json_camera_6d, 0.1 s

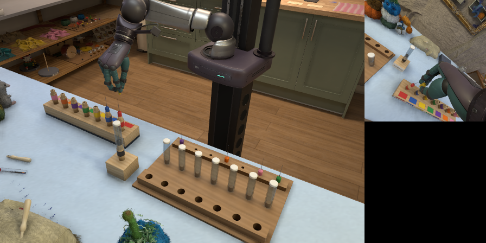R -198 -108 940, -3 83 56, -51 47 -72, 5, tips 14 35 125, 24 53 126, 6 56 125, -10 43 55, -22 41 51. Base. Camera 666, 1 -81 -58
{"arm": {"position": [-0.198, -0.108, 0.940], "rotation": [0.862, 0.306, -0.405, -0.507, 0.475, -0.719], "gripper": 0.005, "thumb": [0.014, 0.035, 0.125], "index": [0.024, 0.053, 0.126], "middle": [0.006, 0.056, 0.125], "ring": [-0.010, 0.043, 0.055], "little": [-0.022, 0.041, 0.051]}, "base": [0.000, 0.000, 0.000]}

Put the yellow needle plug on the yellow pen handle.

{"arm": {"position": [-0.259, -0.126, 0.957], "rotation": [0.861, 0.308, -0.404, -0.507, 0.467, -0.725], "gripper": 0.000, "thumb": [0.017, 0.046, 0.122], "index": [0.022, 0.046, 0.124], "middle": [0.006, 0.052, 0.123], "ring": [-0.010, 0.043, 0.055], "little": [-0.022, 0.041, 0.051]}, "base": [0.000, 0.000, 0.000]}
